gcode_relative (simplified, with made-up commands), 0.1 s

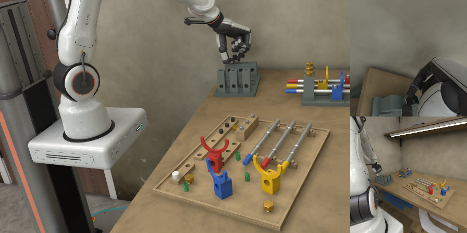R 446 512 68, 17 -11 -98, 50 87 -1, 6, tips 25 47 154, 26 84 157, 9 64 89, -14 61 80, -31 59 72. Base. Camera 766 -903 541, -36 83 -42, 93 34 -13

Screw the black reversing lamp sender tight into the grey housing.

G91 G1 X-0.3 Y-0.5 Z0.1 A-0.1 B0.0 C-4.5 S0.0
